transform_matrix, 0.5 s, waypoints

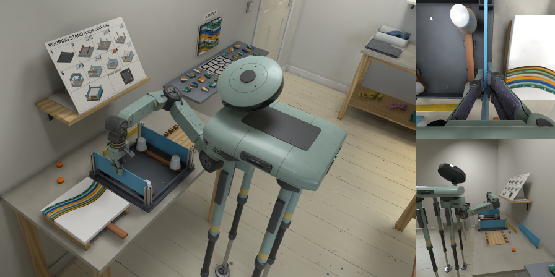R 545 271 956, -1 -1 -100, 0 100 -1, 3. Base. Camera -291 1098 2085, 36 -70 -62, -84 -53 11
matrix: -1.000 0.000 -0.008 0.545 0.000 1.000 -0.008 0.271 0.008 -0.008 -1.000 0.956; gripper: 0.003
base: 0.000 0.000 0.000

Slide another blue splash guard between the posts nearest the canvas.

matrix: -1.000 0.000 -0.008 0.545 0.000 1.000 -0.006 0.271 0.008 -0.006 -1.000 0.923; gripper: 0.000
